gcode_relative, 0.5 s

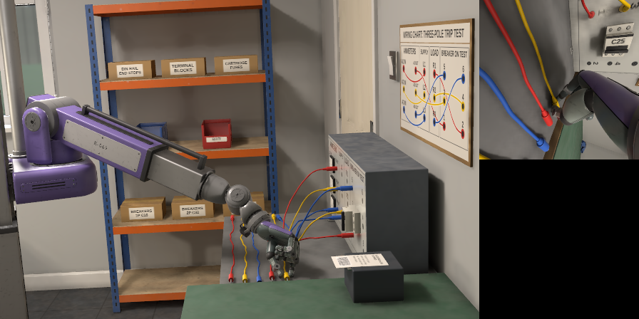R 535 -542 813, -24 -63 -74, 95 -32 -4, 0, tips 15 38 122, 16 62 122, 6 34 78, -8 29 71, -17 31 63. Base. Camera -71 -1974 1391, 32 93 -18, 94 -34 -5

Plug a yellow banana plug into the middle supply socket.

G91 G1 X-27.9 Y16.4 Z14.7 A0.0 B0.0 C-1.0 S0.0
M100 (ring) 0.2 0.1 -1.1
